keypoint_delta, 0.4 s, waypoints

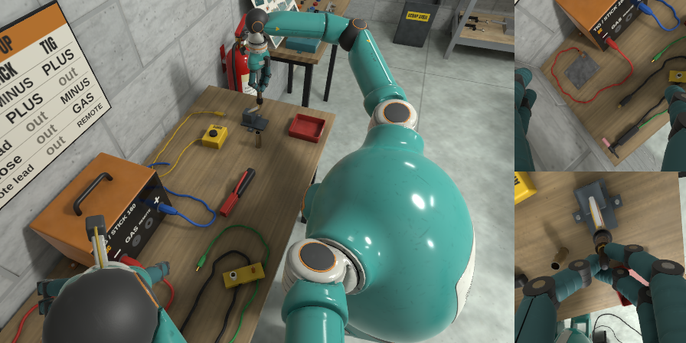R -14 657 919, 1 100 1, 65 -1 76, 0, tips 0 -6 144, 12 12 146, -12 0 143. L -222 417 149, -45 80 41, 88 31 36, 126, tips 0 75 145, 12 -74 147, -12 -74 147. Base. Camera 840, -3 78 63, 100 3 0

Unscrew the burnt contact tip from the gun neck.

R503499505519499495484500503t500516491i500482492m500492496 L500500500 B500500500
